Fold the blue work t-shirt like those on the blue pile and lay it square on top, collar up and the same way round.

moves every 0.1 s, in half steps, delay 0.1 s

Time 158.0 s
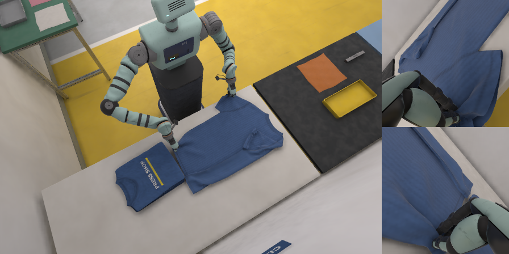C569 R473800334498600503548503412001t512529605i518543606m502543606e394728367 L562800423498600506457494590000t513474604i518464603m504465604e562785508

R480494536 L488494521510508505500
R478494536505500503500 L486498521510508505500
R477496541 L485498526510506505500
R474496544505500503500 L486496528510506505500
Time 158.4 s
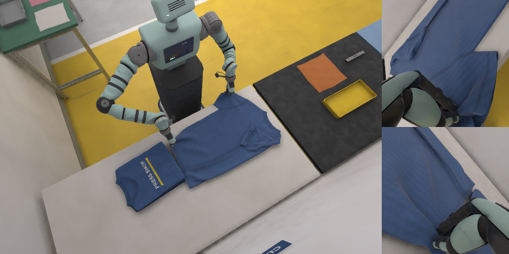C569 R468799342497600506548507413001t512529605i518543606m502543606e390726369 L559799428494599515463484592000t513474604i518464603m504465604e563785508

R474496544 L484496528510508505500
R479498538503500501500 L487498525509506503500
R484498530503500501500 L490498520507504502500
R491498518503500501500 L493498513
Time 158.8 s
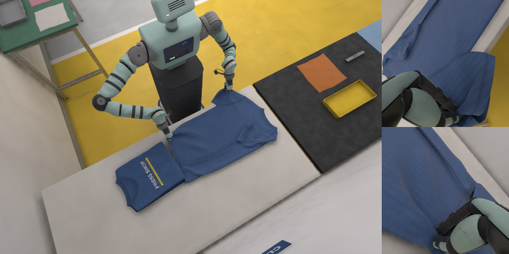C569 R463799351495600508548509413001t512529605i518543606m502543606e385725372 L556798434493597522468477592000t513473604i518464603m504464604e564784510

R496498508
hold
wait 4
L499500503
hold
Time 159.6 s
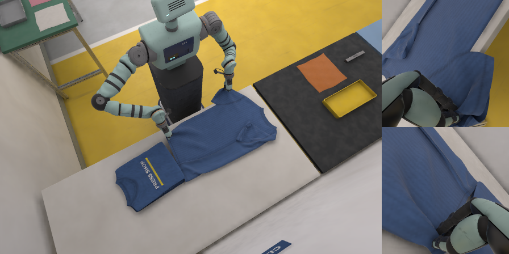C569 R462799352495599509548510413001t512529605i518543606m502543606e384724372 L555798435492597523469476592000t513473604i518464603m504464604e564784511

hold
hold
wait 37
R500494500 L503484497
R501490497503500501500 L505470490497502499500e512498477
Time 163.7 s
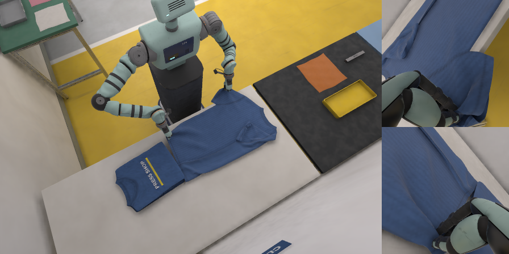C569 R462799352495599509548510413001t512529605i518543606m502543606e384724372 L555798434492597523469476592000t513473604i518464603m504464604e564784511

R505486494 L510458484495502497500e519494469
R506486492503500503500 L512450479493500498500
R506484492503500503500 L515444474493500498500
R508482491505500503500 L518444471493500498500
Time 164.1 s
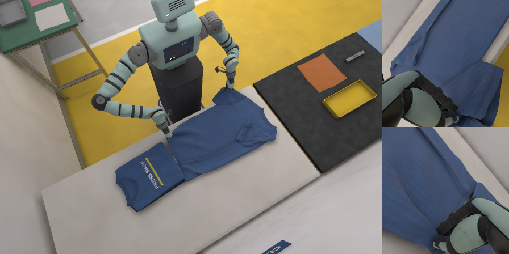C569 R463797351493599511548513413001t512529605i518543605m502543606e385723371 L557789430494598519469480593000t513473604i518464603m504464604e568782505

R507484489 L519446469493500498500
R507486489503500501500 L520450464493500498500e535474451
R505488488505500503500 L521456462e527478452
R507488487505500503500 L523460461496498499500
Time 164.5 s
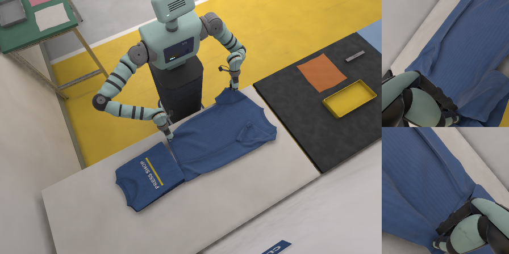C569 R465794348492599515547517413001t512529605i518542605m502543606e387721370 L562778422495599515469485594000t513473604i518464603m504464604e578775495

R508488487505500503500 L524460457495496497500
R508490487 L525462454495496497500
R508490487503500503500 L529464451496496499500e506484448
R508490487505500503500e518492490 L530468449496496499500e500488446
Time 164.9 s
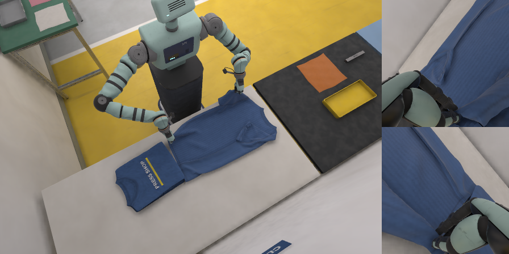C569 R466792345490598518547520414001t512529605i518542605m502543606e389720369 L568770411496599512466488593000t513473604i518464603m504464604e583769484

R508492485505500503500 L529474447495496497500e496488447
R508492485505500503500 L529478447497494497500e490492449
R508494485 L529484447497496497500
R508496487503500503500 L530492449495496497500
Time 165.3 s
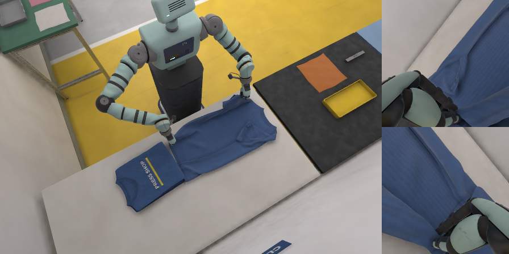C569 R468791341488597522546525415001t512529605i518542605m502543606e392719367 L574765399496599510463489592000t513473604i518464603m504464604e583766473

R510498486505500503500 L530502449
R510500484505500503500 L530510449496496499500
R510504484505500503500 L529516447
R510504484503500503500 L531522446497496497500
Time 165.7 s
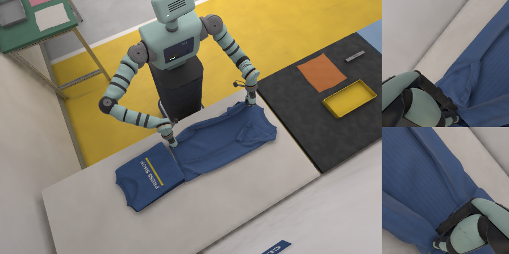C569 R470792338486596526546529416001t512529605i518542605m502543606e396720365 L581767387496600508460491591000t513473604i518464603m504464604e579766464

R508506487503500503500 L530528449497496497500
R508506487505500503500 L529530451495496497500
R508506487505500503500 L526532456495496497500
R507506487505500503500 L525532461
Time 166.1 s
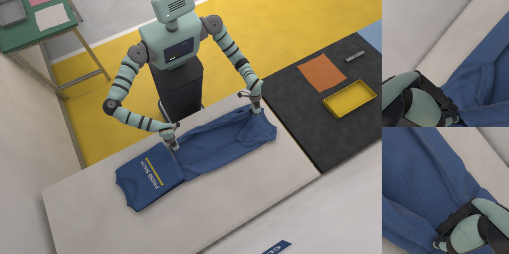C569 R472794334484594529545534417001t512529605i518542605m502543606e400721364 L587773374497600506458493590000t513473604i518464603m504464604e577764458

R505508490505500503500 L524538463497496497500
R506508492503500503500 L520542464
R506510492503500503500 L519548467497496499500
R504512492505500503500 L518550471497496499500
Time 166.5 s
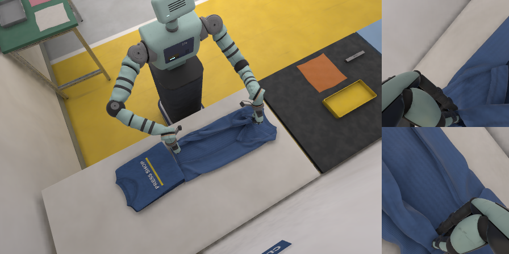C569 R474796331482593533545538419001t512529605i518542605m502543606e404723363 L592782365498600505456494589000t513473604i518464603m504464604e576762454

R505512494505500503500 L517552474497496499500
R505510496 L514552477497496499500
R503508497503500501500 L510542484
R501506497503500501500 L506530492
